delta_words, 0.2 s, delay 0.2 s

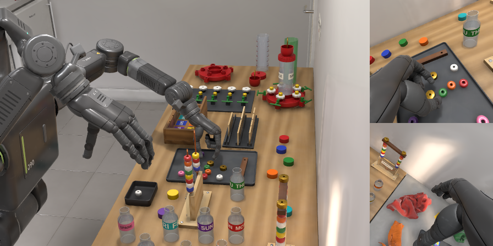R -149 481 825, 0 100 0, 98 0 -20, 96, tips 15 -12 123, 21 106 124, 4 106 125, -13 107 122, -28 104 102. L 29 864 1451, -7 94 -33, -98 0 21, 16, tips 15 -25 124, 16 -69 125, 6 -44 74, -10 -40 66, -22 -39 60. Base. Camera 914, -2 46 89, 100 5 0

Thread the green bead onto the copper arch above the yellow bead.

R right 0 tipaway 0 L left 1 down 5 near 6 open 1t500500500i500500500m500500500r500500500l501500500 B500500500
